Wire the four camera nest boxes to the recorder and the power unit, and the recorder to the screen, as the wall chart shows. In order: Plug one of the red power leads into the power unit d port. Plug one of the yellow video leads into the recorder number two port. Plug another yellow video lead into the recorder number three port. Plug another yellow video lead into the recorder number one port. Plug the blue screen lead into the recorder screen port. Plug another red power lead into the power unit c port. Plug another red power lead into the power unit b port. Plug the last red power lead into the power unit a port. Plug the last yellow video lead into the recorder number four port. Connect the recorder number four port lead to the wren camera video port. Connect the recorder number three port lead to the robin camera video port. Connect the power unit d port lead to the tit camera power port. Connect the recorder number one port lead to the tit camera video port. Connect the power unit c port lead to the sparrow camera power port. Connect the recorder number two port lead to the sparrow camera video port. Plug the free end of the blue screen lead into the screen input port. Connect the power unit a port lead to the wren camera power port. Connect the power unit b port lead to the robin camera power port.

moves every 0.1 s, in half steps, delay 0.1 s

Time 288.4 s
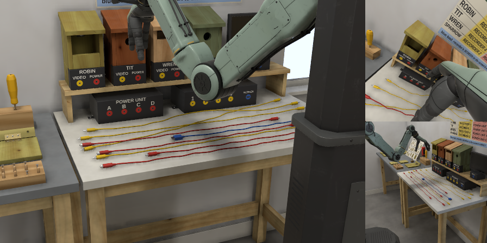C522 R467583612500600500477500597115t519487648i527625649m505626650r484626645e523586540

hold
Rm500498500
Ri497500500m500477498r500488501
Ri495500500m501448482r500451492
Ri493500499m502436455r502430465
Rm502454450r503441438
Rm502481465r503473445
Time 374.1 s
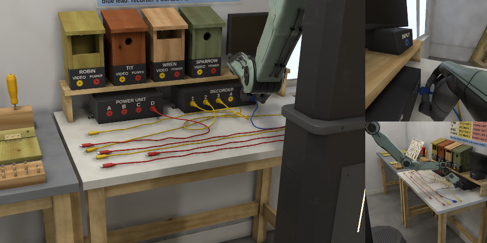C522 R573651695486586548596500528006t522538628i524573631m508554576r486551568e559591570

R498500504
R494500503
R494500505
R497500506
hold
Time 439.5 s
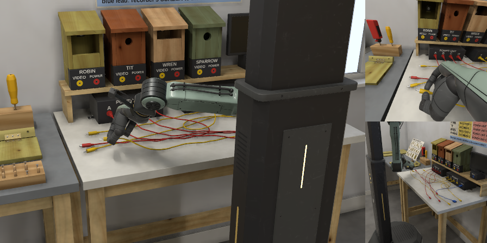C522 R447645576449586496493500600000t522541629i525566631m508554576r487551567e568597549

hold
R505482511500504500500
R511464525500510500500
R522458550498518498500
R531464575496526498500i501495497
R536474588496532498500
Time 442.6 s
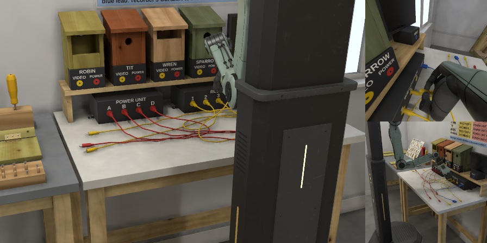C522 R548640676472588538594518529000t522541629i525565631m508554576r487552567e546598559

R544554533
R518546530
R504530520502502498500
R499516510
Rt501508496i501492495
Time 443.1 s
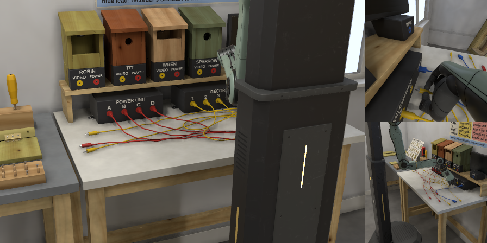C522 R556651683474589538595518525000t522541629i525565631m508554576r487552567e546598564

Rt501505498i501495497
Ri501496498
Rt500505498
hold
hold
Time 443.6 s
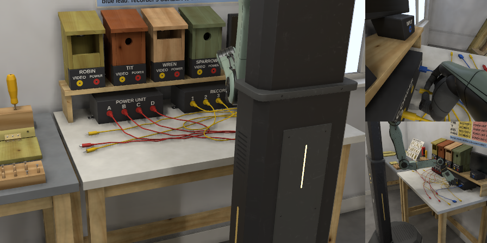C522 R556652684474588539595517525000t522541629i525566631m508554576r487552567e546598564

R498500504
R497500508
R497500508
R498500504
R498498504
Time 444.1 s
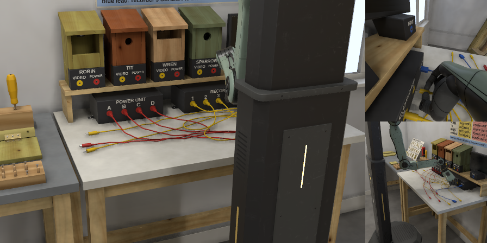C522 R556652685474589539595517525000t522541629i525566631m508554576r487552567e546598566

R497498506
R497500506
R499500506
R498500504
Ri500495497
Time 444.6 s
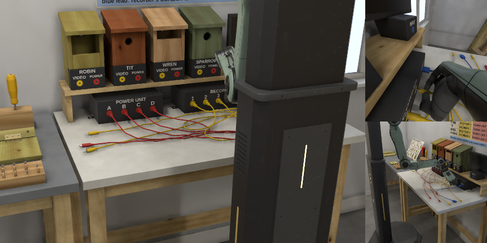C522 R555652687474588539595517525000t522541629i525566631m508554576r487552567e546597567

Rt502506497i501494497
Rt502507496i501493496
Rt502507497i501494497
Ri501493497
Rt502510496i502491495
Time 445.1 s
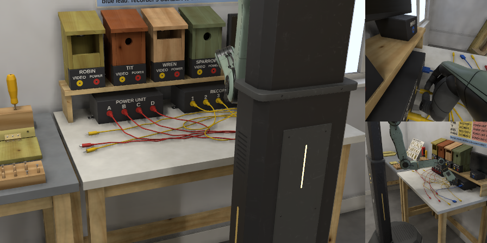C522 R555652687474588539595517525000t522541629i525565631m508554576r487552567e546597567

R500500502t503516492i503486491m500500501r500499501
R499500506t504521489i504482488
R495500511
R496500517t504522488i504481487m500500499r500500499
R496502519
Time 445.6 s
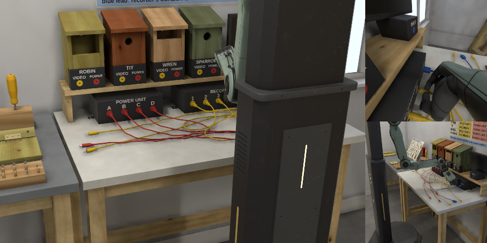C522 R554652688474588539595517525000t522541629i525565631m508554577r487551568e546597569

R496500519
R496500515
R499500510t504516492i503485490
R500500504t502505498i501494497
R504500498t501500500i499500500
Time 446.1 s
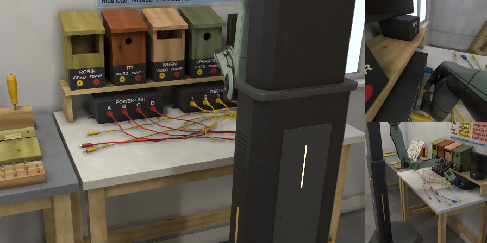C522 R554652688474588539595517525000t520541628i525565631m508554576r487551567e546597569

R505502491t501499500i500501500
R502504486t500499500
R504506479i500502500
R505506475t501505499i500496498m499499514r500497512
Rt502510496i501491495m499499510r500498509
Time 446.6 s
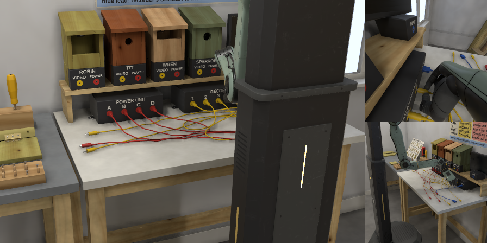C522 R555652686474588539595517525002t521539629i525567631m508554576r487551567e546597566

R500500498t502512495i502489494m500500503r500500503
Ri502492496m500500496r500500497
Rr500500497
R498498504t502509496i502491495m500500496r500501497
R497498508t502511495i501489494r500501497
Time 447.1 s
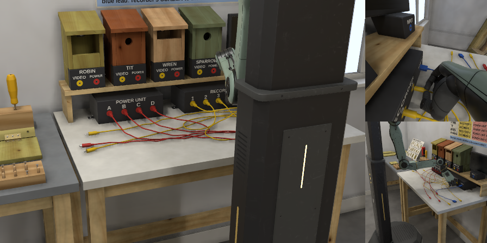C522 R555653684474589539595517525000t522544628i526564630m508552582r487549573e546598564

R493498513t502513494i501487493m500500496r500501497
R490498517500500502500t503515493i502485491m500501497r500501497
R488496519t504517492i503484490
R489496523t505518490i503481488r500501498
R490498519m500501499
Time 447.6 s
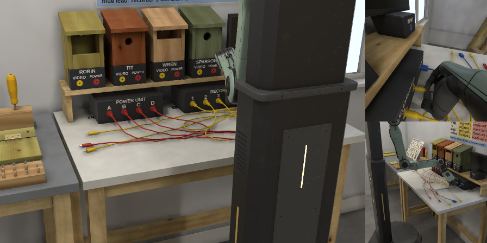C522 R555653685473588539595518524000t519546627i525564630m508553577r487551568e546597567

R492496515
R493496511
R495496507
R497498506
hold
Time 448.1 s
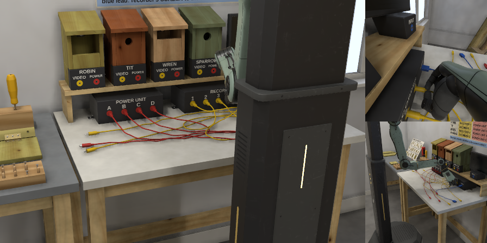C522 R555653685474588539595518524000t519546627i525564630m508554576r487551567e546597566

hold
R496498504t505515492i503484490m500500501r500500501
R496498502t504505498i501496496m500499506r500498505
R496498502t503493501i499510499m500500507r500497508
R496496502500500498500t503488503i498514500m500498510r500499507
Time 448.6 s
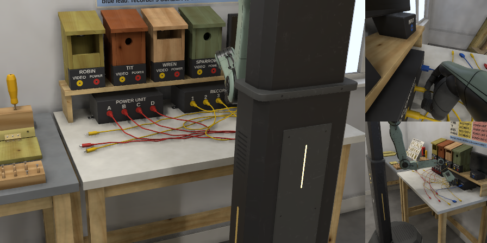C522 R555653685473588539595518524000t520545627i525566629m508553581r487549572e546598566

R500490498500504498500t502486504i497515501m500499509r500499507
R507484489500510500500t500493501i498508501r500499505
R514472478502516500500i500502500
R522464465502522498500t500501498i500499500r500500501
R535458458502528496500t500501499
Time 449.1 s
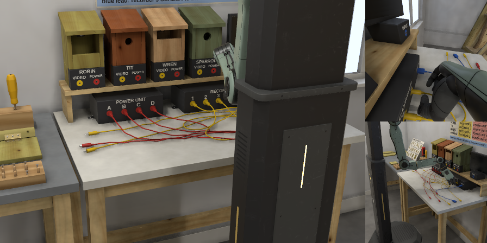C522 R557648682478588542597517515014t522533629i523580630m508552590r487548579e546598565

R549456456502532496500i500499500
R564460461500534496500
R573468466500534496500
R571478472502534496500
R568486474502536496500
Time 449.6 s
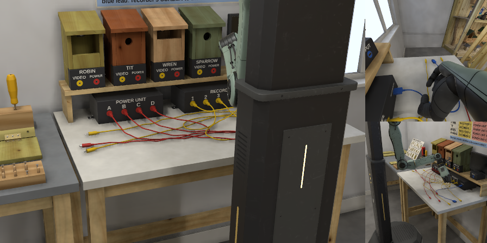C522 R573637671495588547598514485012t522534629i523579630m508552590r487548579e547598560

R562488477499536494500
R558492479499534494500
R556498480499534494500
R554500480499536494500
R554500480499536494500
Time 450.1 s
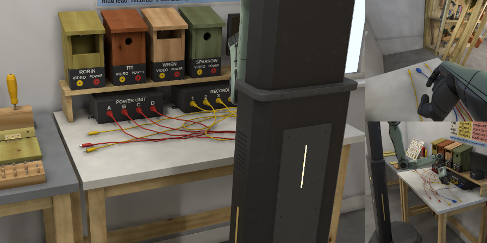C522 R592635664516587546587509451012t522534629i523579630m508552590r487548579e548598565

R554500480498534496500
R554502480498534496500
R558504479497534494500
R564504479497534494500
R568506476498534496500
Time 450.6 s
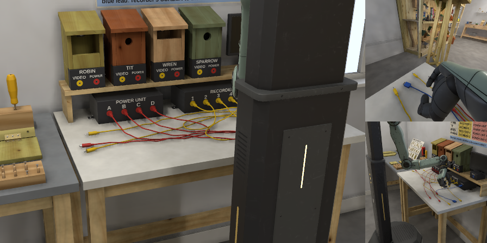C522 R609636658534587536567505426012t522534629i523579630m508552590r487548579e551596573

R570514476498534496500
R570524476498536496500
R563536485497534494500
R552546494495532494500
R536546498498528496500
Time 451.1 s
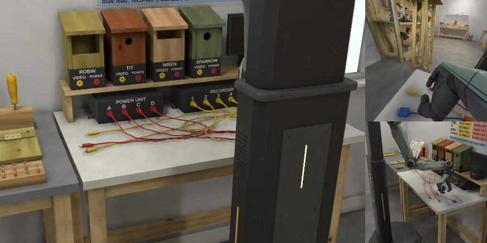C522 R627644652547586521539501408012t522534629i523579630m508552590r487548579e559591586

R524540501498520498500
R512526501498512500500
R504512502500506500500
hold
R500500500
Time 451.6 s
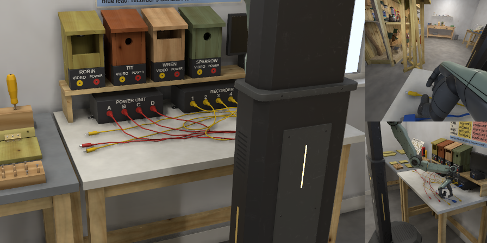C522 R631650652550586515529500404012t522534629i523579630m508552590r487548579e562588593

hold
hold
R512506503
R527514507500498500500
R538522512500496500500
R542526513500496502500
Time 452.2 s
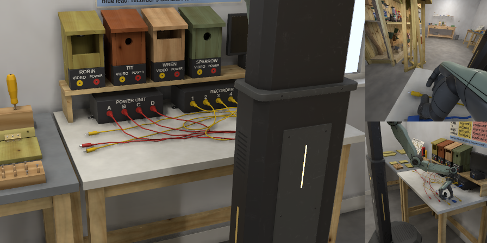C522 R637653653549586515530500405012t522534629i523579630m508552590r487548579e565586596

R531526509
R515522504502498500500
R504520502
R500516500t500501500i500499500
R500510500t500504500i500495500
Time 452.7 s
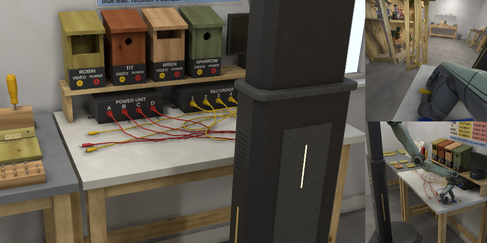C522 R641659655549586516531500405012t522534629i523579630m508552590r487548579e568583599

R500506500
Ri501495500
Rt499502500i500495500
R500506498498500500500t499502500
Rt499502500i500496500
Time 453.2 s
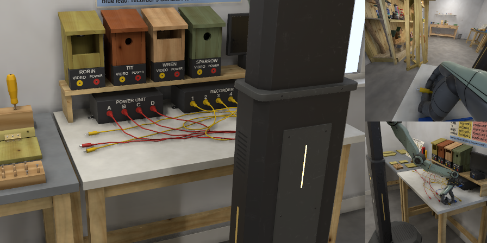C522 R641660655549586516531500405005t523538628i524571630m508552590r487548579e568583600

Rt499503500i500496500
Ri500496501
Rt499504501i500496501
R500504498t499500501i500501500
R500500500t500503499i501496498m500500499r500500499
